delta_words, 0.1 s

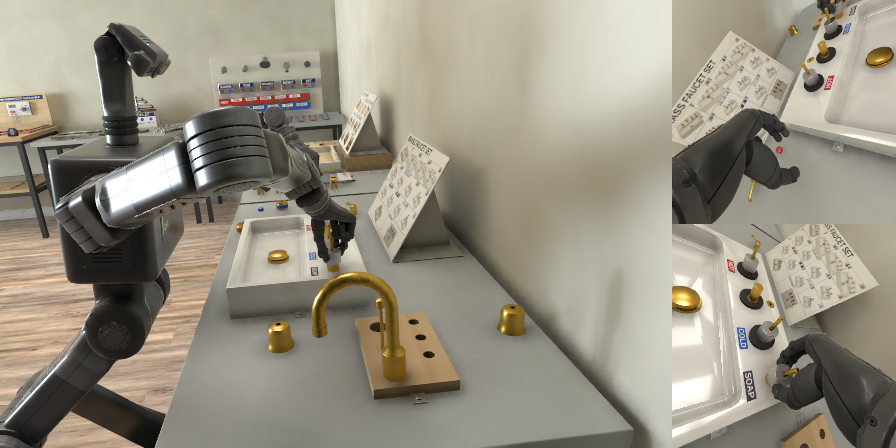R -35 403 965, 0 100 -1, 57 0 82, 28, tips 14 26 124, 24 68 125, 7 69 125, -10 43 56, -22 42 51. L -121 368 1444, 1 100 -1, -80 1 60, 49, tips 15 -15 124, 24 -79 126, 6 -79 125, -10 -40 66, -21 -39 59. Base. Camera 519, -2 33 94, 100 6 0

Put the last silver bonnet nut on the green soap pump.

R right 1 down 2 near 1 cw 18 close 15t505526491i498487496m499485494r500500500l500500500 L near 1 tipaway 0t500500500i500500500m500500500r500500500l500500499
